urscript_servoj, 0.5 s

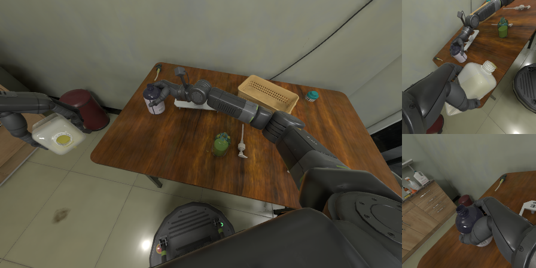R joints 67 30 -64 88 68 -26 67, 615 33 109, -4 90 -43, 100 4 0, 59, tips 14 8 124, 21 80 125, 4 84 125, -12 86 122, -27 90 109. L joints 89 71 -60 114 109 -77 -8, 423 242 202, -14 -5 -99, -57 82 3, 59, tips 18 -8 124, 20 -82 125, 4 -82 125, -13 -81 122, -28 -79 109. Torso joints 184. Base. Head -17 48. Camera 147 -22 503, 51 -20 -84, -30 -95 5
servoj([1.1639, 0.5275, -1.1146, 1.5337, 1.1894, -0.4552, 1.1736]) # right
rq_move(99) # right
set_thumb([0.014, 0.008, 0.124]) # right
set_index([0.021, 0.080, 0.125]) # right
set_middle([0.004, 0.084, 0.125]) # right
set_ring([-0.012, 0.086, 0.122]) # right
set_little([-0.027, 0.090, 0.109]) # right
servoj([1.5568, 1.2339, -1.0528, 1.9894, 1.9046, -1.3364, -0.1477]) # left
rq_move(98) # left
set_thumb([0.018, -0.008, 0.124]) # left
set_index([0.020, -0.082, 0.125]) # left
set_middle([0.004, -0.082, 0.125]) # left
set_ring([-0.013, -0.081, 0.122]) # left
set_little([-0.028, -0.079, 0.109]) # left
set_torso([0.184])
set_base([0.000, 0.000, 0.0000])
set_head([-0.3044, 0.8369])

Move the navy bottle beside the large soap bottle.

servoj([1.1470, 0.4830, -1.1873, 1.4848, 1.3320, -0.3923, 0.9967]) # right
rq_move(139) # right
set_thumb([0.014, 0.024, 0.123]) # right
set_index([0.021, 0.069, 0.124]) # right
set_middle([0.004, 0.077, 0.124]) # right
set_ring([-0.012, 0.084, 0.122]) # right
set_little([-0.028, 0.090, 0.109]) # right
servoj([1.5577, 1.2338, -1.0532, 1.9912, 1.9015, -1.3378, -0.1466]) # left
rq_move(137) # left
set_thumb([0.018, -0.049, 0.115]) # left
set_index([0.020, -0.059, 0.121]) # left
set_middle([0.004, -0.070, 0.123]) # left
set_ring([-0.013, -0.077, 0.121]) # left
set_little([-0.027, -0.077, 0.109]) # left
set_base([0.000, 0.000, -0.0002])
